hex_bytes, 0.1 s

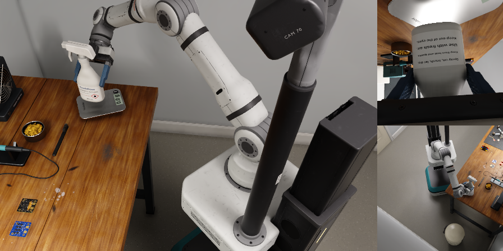R -306 762 915, -19 54 -82, 97 -1 -23, 79. Camera 1736, 2 73 69, 100 -3 0

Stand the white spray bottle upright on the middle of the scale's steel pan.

81580680D8047D97F95BA
